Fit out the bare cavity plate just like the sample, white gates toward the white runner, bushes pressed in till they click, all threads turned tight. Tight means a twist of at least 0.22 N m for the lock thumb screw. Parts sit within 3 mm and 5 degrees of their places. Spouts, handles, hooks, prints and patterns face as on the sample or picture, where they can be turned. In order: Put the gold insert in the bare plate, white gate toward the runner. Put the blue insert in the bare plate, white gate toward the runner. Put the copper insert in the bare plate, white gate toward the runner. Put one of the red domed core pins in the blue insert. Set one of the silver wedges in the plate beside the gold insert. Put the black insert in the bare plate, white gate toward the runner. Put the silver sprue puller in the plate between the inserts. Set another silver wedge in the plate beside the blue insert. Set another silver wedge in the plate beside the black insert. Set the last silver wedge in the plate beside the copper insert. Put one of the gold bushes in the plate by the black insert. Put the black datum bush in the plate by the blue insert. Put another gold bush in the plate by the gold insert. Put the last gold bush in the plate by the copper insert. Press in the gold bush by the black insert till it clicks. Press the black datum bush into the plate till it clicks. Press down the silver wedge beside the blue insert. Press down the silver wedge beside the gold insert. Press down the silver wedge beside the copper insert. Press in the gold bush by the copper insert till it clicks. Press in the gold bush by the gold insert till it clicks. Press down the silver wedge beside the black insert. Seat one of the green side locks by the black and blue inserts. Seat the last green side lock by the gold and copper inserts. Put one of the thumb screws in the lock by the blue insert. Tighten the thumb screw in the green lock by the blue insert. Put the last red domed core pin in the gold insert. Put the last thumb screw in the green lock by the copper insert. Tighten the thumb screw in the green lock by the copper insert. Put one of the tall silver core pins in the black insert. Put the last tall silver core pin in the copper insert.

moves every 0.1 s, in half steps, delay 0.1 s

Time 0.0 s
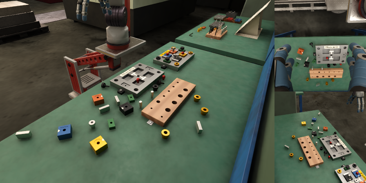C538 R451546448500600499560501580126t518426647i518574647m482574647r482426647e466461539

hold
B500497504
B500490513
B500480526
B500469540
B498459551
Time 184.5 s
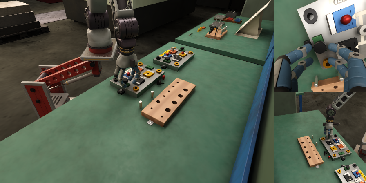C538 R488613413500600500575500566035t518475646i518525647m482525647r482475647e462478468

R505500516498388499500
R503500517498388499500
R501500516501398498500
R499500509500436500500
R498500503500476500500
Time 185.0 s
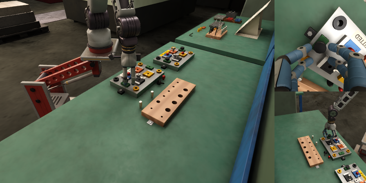C538 R490613417500600500484500599035t518475646i518525647m482525647r482475647e462477470

hold
hold
Rt500501500i500498500m500498500r500502500
R501500498500504500500t500505500i500495500m500495500r500505500
R501500498500508500500i500495500m500495500r500505500
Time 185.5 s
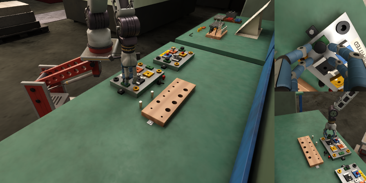C538 R490613417500600500474500597035t518475646i518525647m482525647r482475647e462477470

R501500498500512500500t500505500i500495500m500495500r500505500
R501500496500528500500t500505500i500495500m500495500r500505500
R500500493500548500500t500507497i500488496m500489496r500511496
R498500489502576501500t500522490i500467483m500469484r500531484
R496502485500600503500t500533480i500453468m500458470r500542470
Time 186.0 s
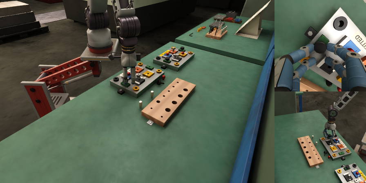C538 R490613416500600500496500600024t518481647i518520647m482516646r482484646e462477470

R495500484499612502500t500530484i500458474m500471481r500529481
R491498486499616502500t500529485i500459476m500475485r500525485
R487498488500618500500t500527487i500461478m500477487r500523487
R485498489500616500500i500462480m500478488r500522488
R485498494499616502500t500525488i500464481m500479488r500521488
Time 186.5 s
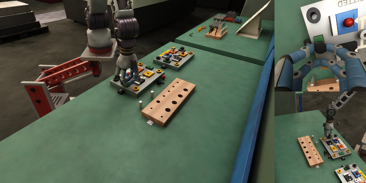C538 R488613412500600500583500556020t518482646i518518646m482505641r482495641e461478467

R484498498499616502500t500524489i500466482m500481489r500519489
R483500503500616500500t500522490i500468484m500483490r500517490
R484500505500616500500t501521491i500470486m500484492r500516492
R486498509500616503500i500471487m500485493r500515493
R489498512500616503500t500520492i500472487m500486493r500514493
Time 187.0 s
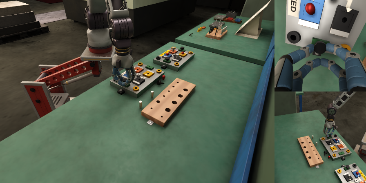C538 R483613412500600500589500454021t518482646i518518646m482505642r482495642e459478467

R492500514500616500500t500519492i500473488m500487493r500513493
R494500515500616500500t500519493i500475489m500488494r500512494
R497500518500616500500t501518493i500476490m500489495r500510495
R501500518499616502500t500517493i500477490m500490495r500509495
R505500516499616502500t500516494i499478492m500491496r500508496
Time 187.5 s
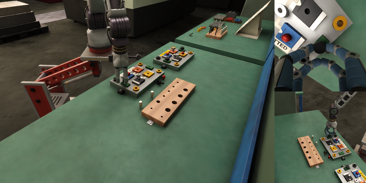C538 R481613416500600500502500400021t518481646i518518646m482506642r482495642e458476469

R508500516500616500500t500515494i499479492m500493496r500507496
R512500514500618500500i499480493m500493497r500507497
R515500511500618500500t501514495i499481492m500494497r500506497
R517500507499616502500
R519500504499616502500i499481493
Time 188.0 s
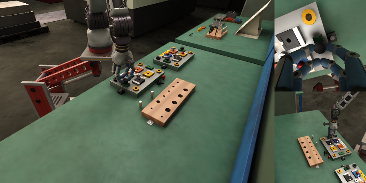C538 R483613420500600500413500451022t518481646i518519647m482506642r482494642e459475472

R518500499500616500500t500513495i499482493m500495498r500505498
R518500496500616500500
R516500492500616500500i499482493m500496498r500504498
R513500489500608500500t500511496i499483494
R508500493500568500500i499483494m500497498r500503498
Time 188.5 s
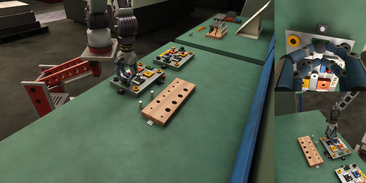C538 R488613419500600500421500562022t518482646i518519647m482506643r482494643e461476471

R502500497500526500500i499483494
hold
Rt500513495i499481493m500495498r500505498
R500500500500498500500t500510496i499485494
R499500502500492500500t500503499i500495499m500499500r500501500
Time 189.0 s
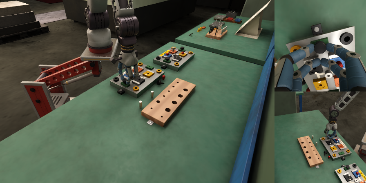C538 R489613419500600500436500577022t518482646i518519647m482506642r482494642e462476471

R498500503500480500500t500499500i500501500m500501500r500499500
R494500505500444500500
R487500508500408500500t500499500i500501500m500501500r500499500
R485500507500392500500m500501500r500499500
R485500504500390500500t500497500i500502500m500503500r500497500
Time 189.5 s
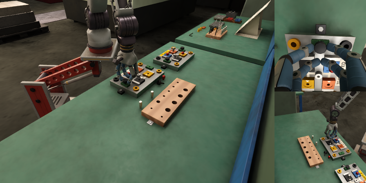C538 R487613420500600500411500546026t518479647i518521647m482508642r482493642e461476472

R484500501501390498500t500494500i500505500m500511502r500489502
R482500497501390498500t500496500i500505500m500513503r500486503
R483500493500388500500i500503500m500512503r500487503
R486500492500388500500i500500499m500508502
R488500489501390498500m500505501r500495501
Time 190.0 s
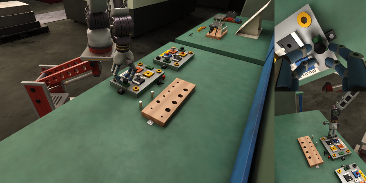C538 R483613420500600500415500447036t518474647i518526647m482520645r482480645e459475472

R491500486501390498500
R495500484500388500500
R497500483500388500500
R500500483501390498500
R505500484501390498500
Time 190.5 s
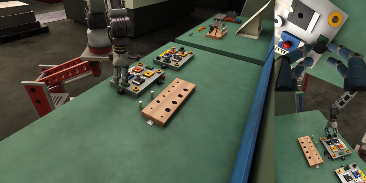C538 R481613415500600500512500401035t518474647i518525646m482525646r482475646e458476469

R509500484498388499500
R512500487498388499500
R513500489500390500500
R516500492500390500500
R516500495501388498500
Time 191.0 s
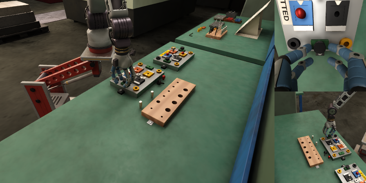C538 R484613412500600500591500459035t518474647i518525646m482525646r482475646e460478467

R516500499501388498500
R516500502500390500500
R515500506500390500500
R516500509500390500500
R513500512501388498500
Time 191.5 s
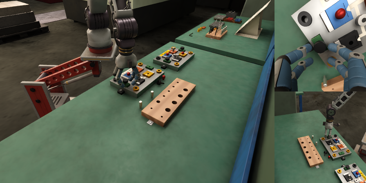C538 R488613412500600500587500549035t518474647i518525646m482525646r482475646e461478467

R509500514501388498500
R505500516501390498500
R503500517500390500500
R501500516500396500500
R500500510500434500500
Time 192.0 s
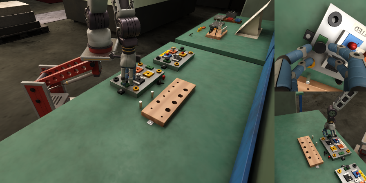C538 R490613416500600500493500600035t518474647i518525646m482525646r482475646e462477470

hold
hold
hold
Rt500504500i500497501m500498501r500502501
R498500499501502498500t500505500i500496501m500496501r500504501
R498500499501506498500t500505500i500496500
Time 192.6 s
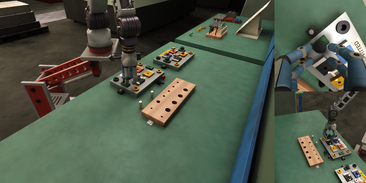C538 R490613417499600500474500597033t518475647i518525646m482525646r482475646e462477470

R501500498500512500500t500505500i500494500m500494500r500506500
R502500497500528500500t500501499i500497499m500497499r500503499
R500500493500548500500t500516493i500477490m500477490r500523490
R499502487499578502500t500529485i500460477m500461477r500539477
R496500485499602502500t500534481i500454470m500460472r500540472
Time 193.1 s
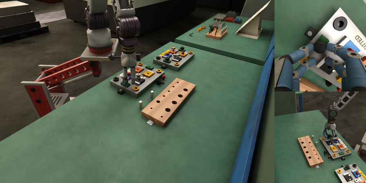C538 R490613416500600500496500600023t518481646i518520646m482514645r482485645e462477469

R495498484500612500500t501531483i500457473m500472481r500528481
R491498486500616500500t501530484i500458475m500474484r500526484
R487498488499616502500t500529486i500460477m500476486r500524486
R484500491500616503500t500528487i500462479m500477487r500523487
R484500495502616501500t500526487i500463480m500479487r500521487
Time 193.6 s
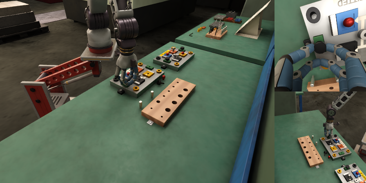C538 R487613412500600500588500547021t518482646i518519646m482505641r482495641e461478467

R484498498500616500500t500524489i500465482m500481489r500519489
R483498503499616502500t500523490i500468485m500483491r500517491
R484500505500616500500t500522491i500469486m500484492r500516492
R486500509500616500500t500521491i500471486m500485492r500515492
R489500512500616500500t500520492i500472487m500487493r500513493
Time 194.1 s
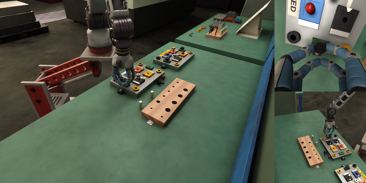C538 R483613412501600500583500445021t518482646i518519646m482505642r482495642e459477468

R492500514500616503500t501519492i500474488m500488494r500512494
R494500515502616501500t501518493i500475490m500489495r500511495
R497500518500616500500t501517493i500476490m500490495r500510495
R501500518499616502500i500477491m500491496r500509496
R505500516499616502500t500516494i500478491m500492496r500508496
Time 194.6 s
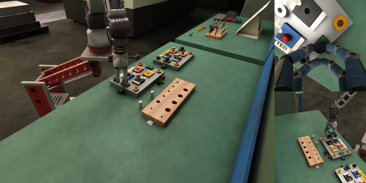C538 R481613416500600500491500400021t518481646i518519646m482505642r482494642e458476470

R508500516500616500500i500479491
R512500514500616500500i500479492m500493497r500507497
R515500511502616501500t500515494i500480492
R517500507500616500500m500494497r500506497
R518500503499618502500t500514495i500481493
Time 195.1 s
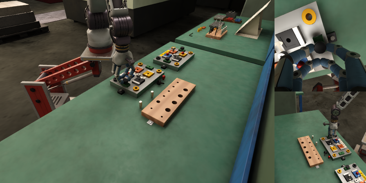C538 R483613420500600500413500451022t518481646i518519646m482506642r482494642e459475472

R517500500499616502500m500495497r500505497
R518500496500616500500
R518500493500616500500
R514500491500608500500
R508500493500568500500
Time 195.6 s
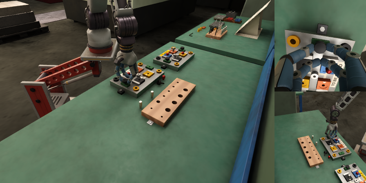C538 R488613420500600500416500554022t518481646i518519646m482506642r482494642e461476471

R502500497500526500500
hold
hold
R499500502500492500500t500510496i500485494m500496498r500504498
R498500503500478500500t500503499i500495499m500499500r500501500
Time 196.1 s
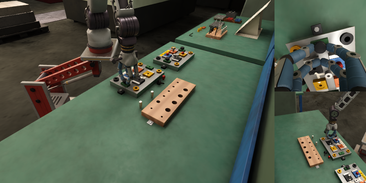C538 R489613419500600500436500577022t518481646i518519647m482506642r482494642e462476471

R494500505500444500500t500499500i500501500m500501500r500499500
R487500508500410500500
R485500507500392500500t500499500i500501500m500501500r500499500
R485500504501388498500m500501500r500499500
R483500500501390498500t500498500i500503500m500503500r500497500
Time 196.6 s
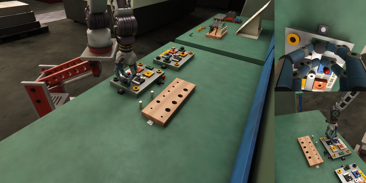C538 R487613420500600500404500527026t518479647i518521647m482507642r482492642e461476472

R482500497500390500500t500494500i500506500m500511502r500489502
R485500494500388500500t500495500m500514503r500487503
R487500491501388498500i500502500m500513503r500488503
R488500489501390498500t501500500r500492502
R491500486498390499500t500501500m500505502
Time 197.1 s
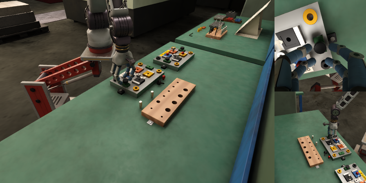C538 R482613419500600500428500431037t518474647i518527647m482520645r482480645e458475471

R493500482498388499500m500503501r500497501
R497500483500388500500
R502500484500390500500
R505500484501390498500
R506502485501388498500
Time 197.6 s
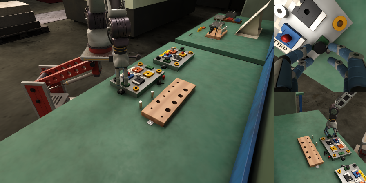C538 R481613415500600500522500402035t518475647i518526647m482525647r482475646e458476469

R511500485500388500500
R514500491500390500500
R516500492500390500500
R516500495500390497500
R517500500500388497500
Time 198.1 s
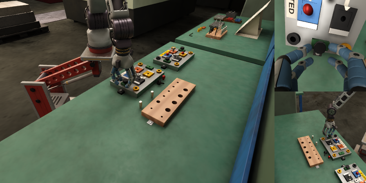C538 R484613412500600500595500469035t518475647i518526647m482525647r482475646e460478467

R516500505500388500500
R515500506500390500500
R514500508500390500500
R512500511501390498500
R509500514501390498500
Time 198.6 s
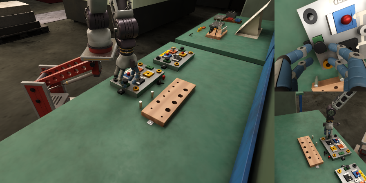C538 R488613413500600500575500566035t518475647i518526647m482525647r482475646e462478467

R505500516498388499500
R503500517498388499500
R501500516500396500500
R500500510500436500500
R500500503500476500500
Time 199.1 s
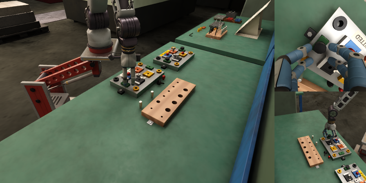C538 R490613417500600500484500599035t518475647i518526647m482525647r482475646e462477470

hold
hold
R500500500500502500500t500502500i500497500m500498500r500501500
R500500500501504498500t500505500i500494500m500495500r500505500
R498500499501508498500t500505500
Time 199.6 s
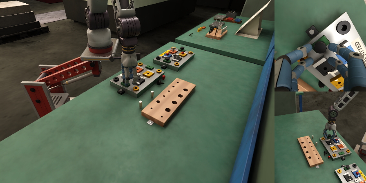C538 R490613417500600500474500597033t518476647i518525647m482525647r482476646e462477470

R500500497500514500500t500505500i500494500m500495500r500505500
R501502496499528502500t500505500i500495500m500495500r500505500
R500502493502546501500t500508497i500488496m500489497r500510497
R501500488502576501500t500522489i500467483m500470485r500529485
R498500486500602500500t500532482i500455471m500461474r500539474
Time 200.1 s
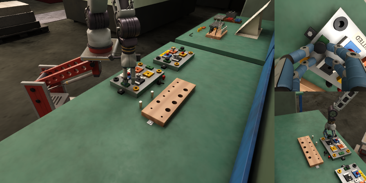C538 R490613416500600500496500600024t518481647i518520647m482516646r482484646e462477469

R495500484499614502500t500527486i500462478m500476485r500525485
R491498486499616502500t501524489i500466482m500483491r500517491
R487498488499616502500t501522490i500468484m500485493r500515493
R485498489500616500500t501521490i500470485m500487493r500514493
R485498494502616501500t500519491i500471486m500488493r500512494
